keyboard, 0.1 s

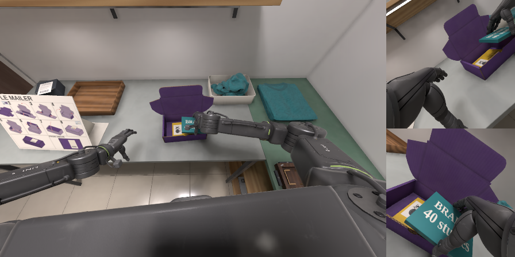R 10 550 371, -19 98 5, -7 -7 100, 81, tips 13 -10 103, 18 91 103, 3 90 104, -11 89 102, -23 85 87. L -276 534 247, 19 96 19, -7 21 -98, 81, tips 12 22 97, 17 -101 97, 3 -102 98, -11 -103 95, -24 -98 78. Base. Head -6 57. Camera 661, 0 84 54, 100 0 0

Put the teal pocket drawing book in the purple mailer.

R> a11 w2 j1 x8 middle -1 1 0
